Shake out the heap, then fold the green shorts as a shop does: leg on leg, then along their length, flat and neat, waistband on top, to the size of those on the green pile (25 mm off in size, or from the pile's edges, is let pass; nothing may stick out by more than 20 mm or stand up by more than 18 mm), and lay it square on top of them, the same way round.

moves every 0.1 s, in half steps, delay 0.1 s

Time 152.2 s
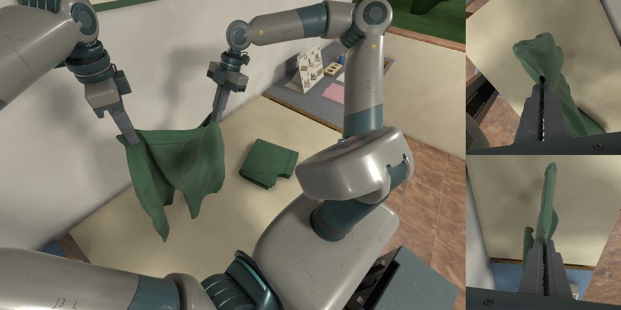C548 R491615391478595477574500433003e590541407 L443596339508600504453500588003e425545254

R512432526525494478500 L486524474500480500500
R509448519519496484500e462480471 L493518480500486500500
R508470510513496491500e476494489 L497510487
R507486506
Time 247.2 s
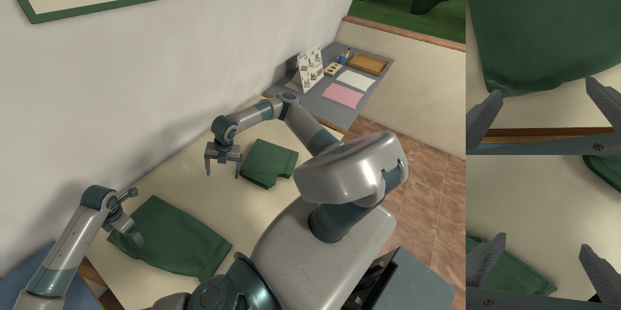C548 R498684380500600500600500492109e563629434 L414703321499600501586501448123e403652237

L479444418499506498500
L483458433500504500500
L492476461500504500500
hold
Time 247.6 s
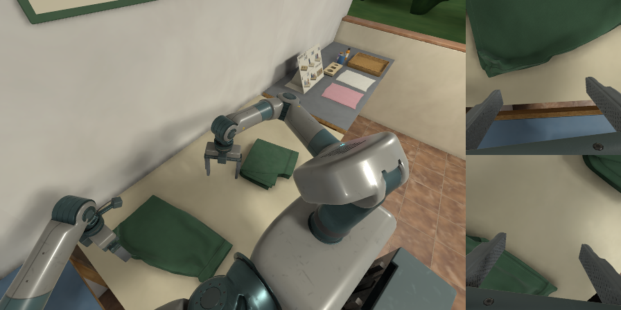C548 R498684380500600500600500492109e563629434 L409692305499600501583501444123e404642223

L503496497
hold
hold
L485508519500492500486
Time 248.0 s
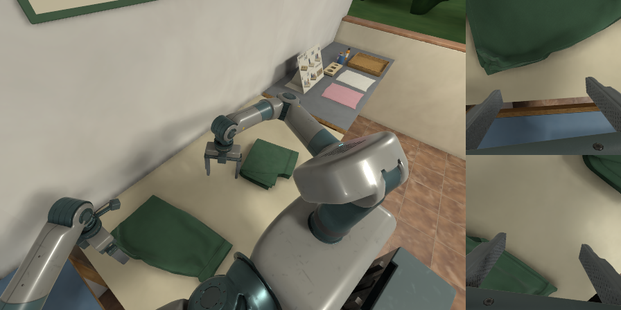C548 R498684380500600500600500492109e563629434 L409692304500600501583501444123e405641220

L464520540500486500460
L441538565498478499472
L432550575498472499472
L432564575500470500500
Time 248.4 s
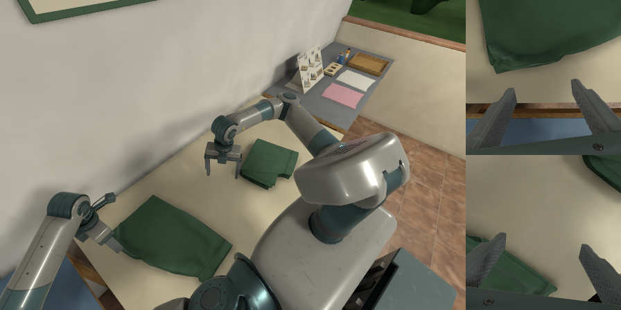C548 R498684380500600500600500492109e563629434 L402696311501600500588499452067e404644226

L436570568499468502474
L444578555499468502500
L453582545499472504489
L459594537501480504500
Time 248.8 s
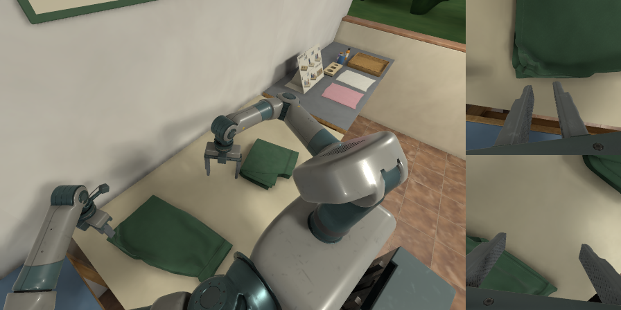C548 R498684380500600500600500492109e563629434 L390709323502600499595498470019e403652239

L467598529501490502495
L476592519
L485572510501500502500
L493544502
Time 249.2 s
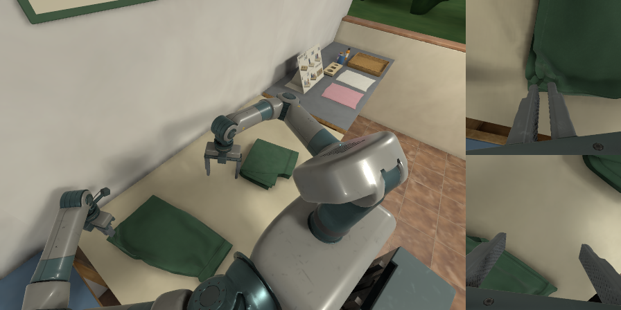C548 R498684380500600500600500492109e563629434 L384726328502600499597498476014e405659246

hold
hold
hold
L502498501
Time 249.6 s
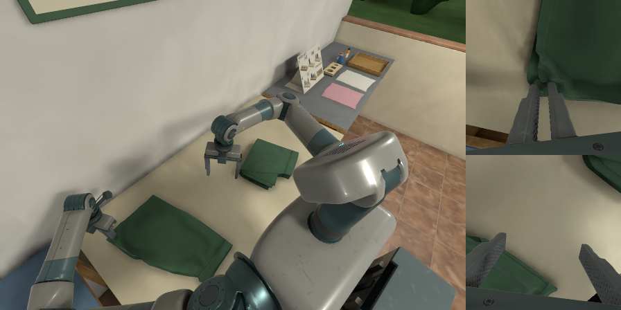C548 R498684380500600500600500492109e563629434 L383730328500600499597499475014e406662246

hold
L502500501
L502502501
L504506501e498498506
L504508501
L502508501
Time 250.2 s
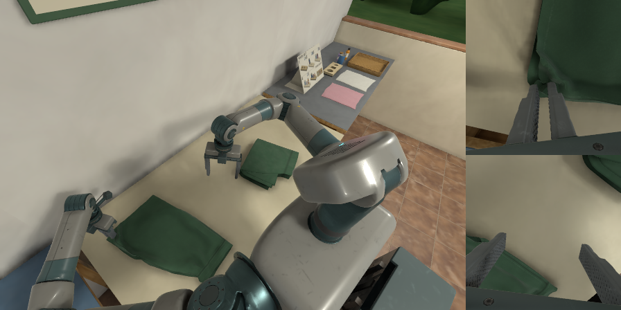C548 R498684380500600500600500492109e563629434 L383731328500600499597499475014e406662246

L502510501
L502510501
L502510501
L502510499
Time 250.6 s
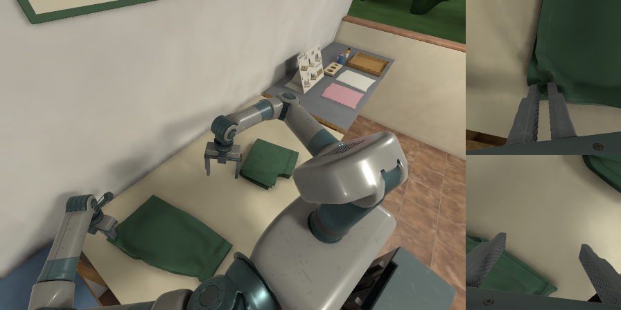C548 R498684380500600500600500492109e563629434 L383733329500600499597499475014e406662247

L504510499502500501500
L504510501
L502508501
L502508501
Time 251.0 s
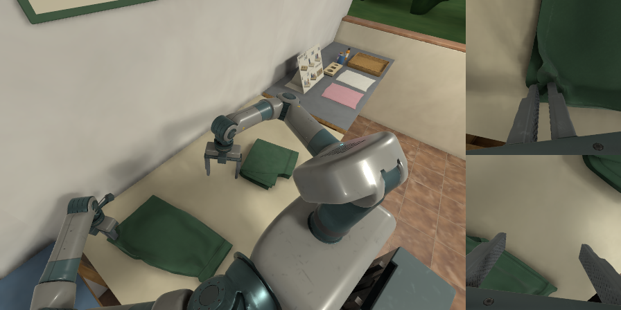C548 R498684380500600500600500492109e563629434 L383735329500600500597500475014e406663246

L502496501500500500497
L502494499500500500493
L502494499500500500493
L502498499500500500510
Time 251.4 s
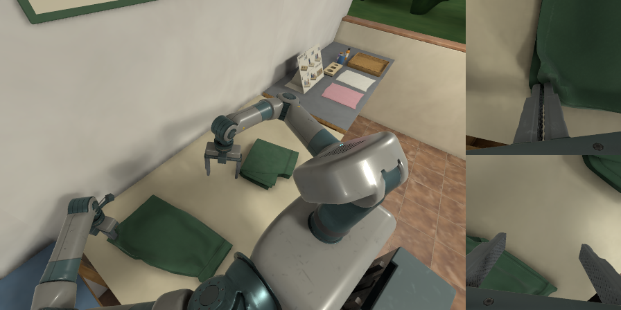C548 R498684380500600500600500492109e563629434 L383736329500600500597500475004e406663247

hold
hold
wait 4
L502498501499500502500
hold
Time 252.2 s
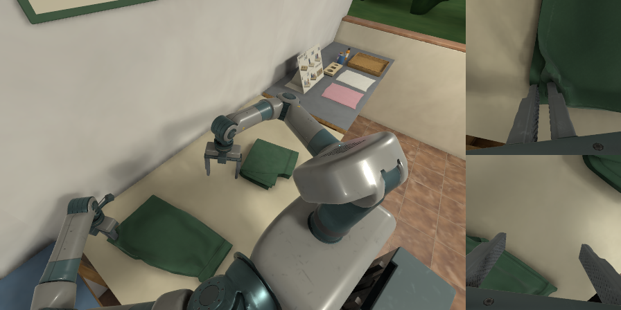C548 R498684380500600500600500492109e563629434 L383736329500600500597500476013e406663246

L504500501
L502502499
hold
L502500499500500500510
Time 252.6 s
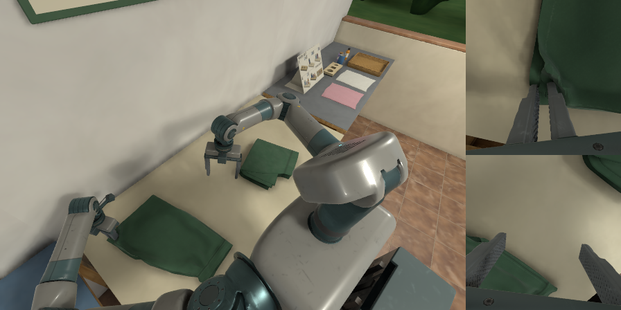C548 R498684380500600500600500492109e563629434 L383736329500600500597500475013e406663247

hold
hold
hold
L502494499500500500511
L502496499
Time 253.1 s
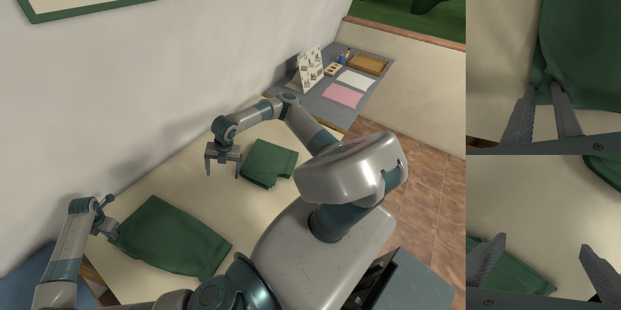C548 R498684380500600500600500492109e563629434 L383736329500600500597500475023e406663247

L502498501500500500512
hold
L504500501
hold
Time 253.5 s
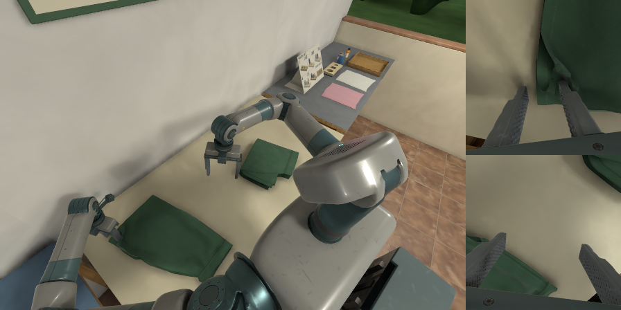C548 R498684380500600500600500492109e563629434 L383736329500600500597500476046e406663247

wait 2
L502500499
L500500500
L498500499
L494498500
L489498501
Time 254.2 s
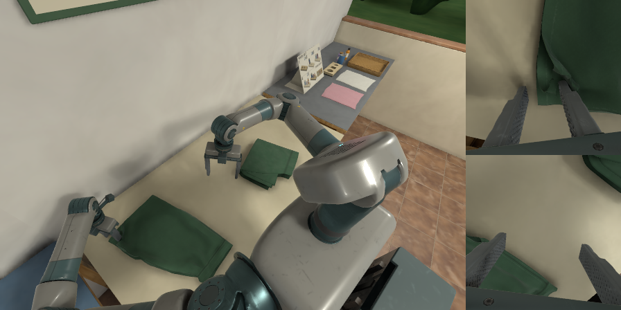C548 R498684380500600500600500492109e563629434 L383737329500600500597500475046e406663247

L485500502
L485500502
L485498502
L489498501
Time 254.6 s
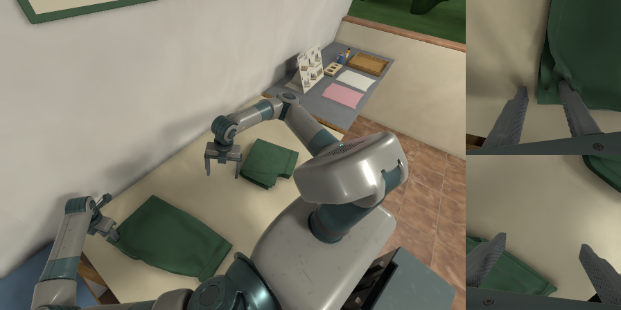C548 R498684380500600500600500492109e563629434 L380737329501600500597499475046e406663248

L494500500
L498500499
hold
hold
L502476501499500502506
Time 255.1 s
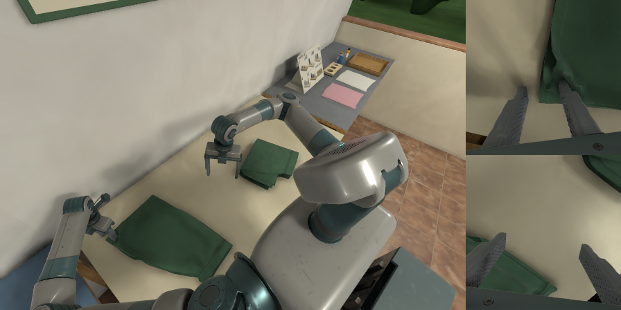C548 R499684380500600500600500492109e563629434 L379737329501600500597499475046e406663249

L500452500499500502516
L502426501502502501500
L505416497502506501511
L514416493500512500500
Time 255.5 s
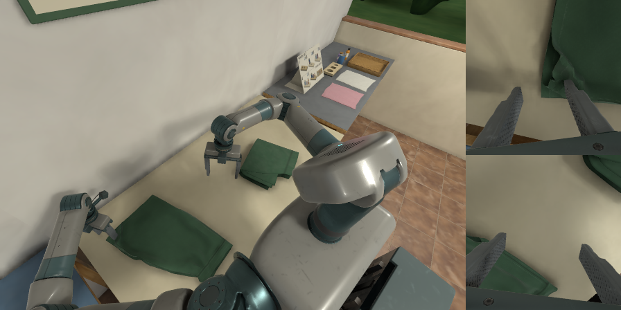C548 R498684380500600500600500492109e563629434 L379730329500600500597500475062e405661248

L524422488500518500510
L540426482500522500500
L553432473498524499511
L571438465498524499500
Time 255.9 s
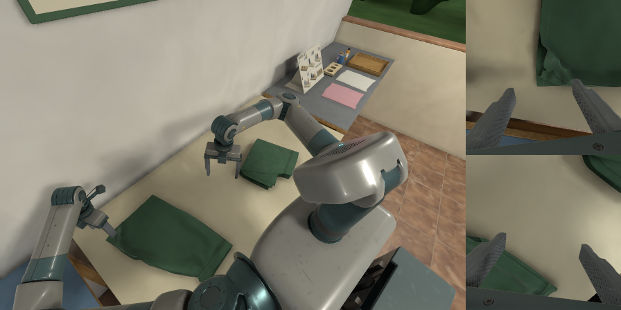C548 R498684380500600500600500492109e563629434 L381718328500600501595501468083e403655244

L586442459500524500510
L602450451500524500500
L607458448500524500506
L600470452499520498500
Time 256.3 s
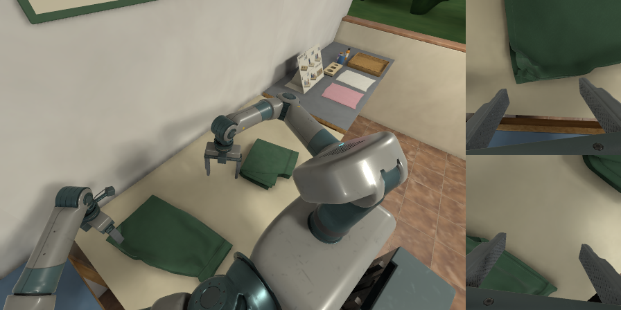C548 R498684380500600500600500492109e563629434 L396706321499600501588502452104e403651236

L581482460499514498500
L552492477499508498500
hold
L509498498
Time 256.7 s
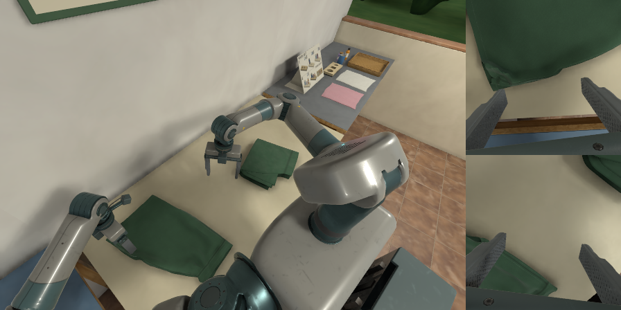C548 R499684380500600500600500492109e563629434 L410702314498600501583502444110e404649230

hold
hold
R501500498500490500500 L504498499
R497502497500480500497 L506498500500500500496
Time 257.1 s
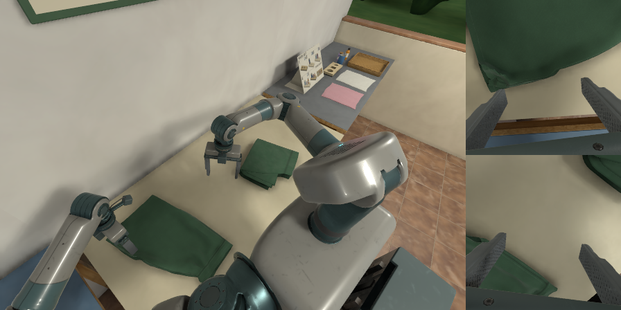C548 R498684380500600500600500492109e563629434 L411702313499600500583501444110e404649230

R493504496500468500500 L508500500
R489506495500460500500 L510502501500500500497
R487506494500456500500 L510502501
R487508494500456500496 L510502501
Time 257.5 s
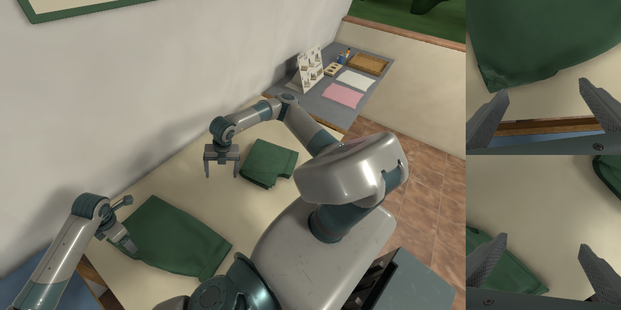C548 R497685380500600500600500509106e561630434 L412702313499600500583501444104e404649230

R485508494499456502500 L511502499
R486508492499454502500 L511502499498500499496
R484508491499454502500 L511502499
R484510491500454500496 L510504501
